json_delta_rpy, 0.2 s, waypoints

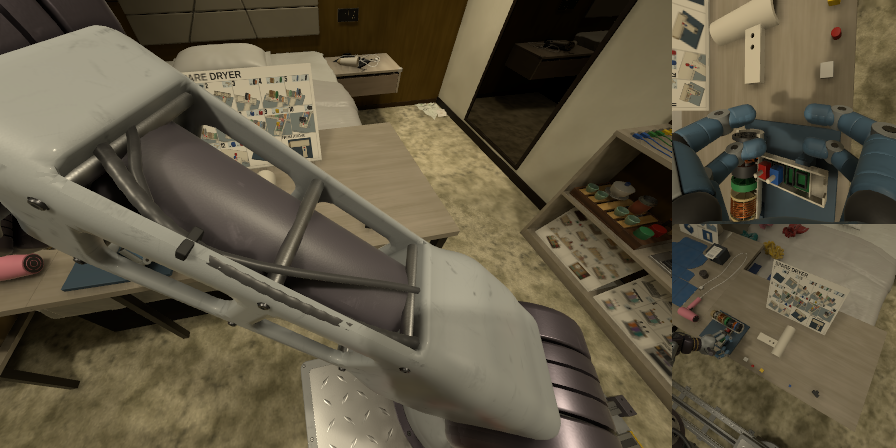R 695 498 114, 48 -39 -79, -87 -5 -50, 42, tips 18 -32 133, 18 26 131, -18 26 131, -18 -26 131. Base. Camera 292 175 559, 62 -12 -78, -20 -98 0

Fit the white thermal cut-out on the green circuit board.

{"arm": {"position": {"x": -7.7, "y": -14.6, "z": -0.1}, "rotation": {"roll": 8.3, "pitch": 2.8, "yaw": -13.1}, "grip": 0.26, "thumb": {"thumb_x": 0.0, "thumb_y": 7.5, "thumb_z": -2.2}, "index": {"index_x": 0.0, "index_y": -2.5, "index_z": 0.3}, "middle": {"middle_x": 0.0, "middle_y": -2.5, "middle_z": 0.3}, "ring": {"ring_x": 0.0, "ring_y": 2.3, "ring_z": 0.2}}}
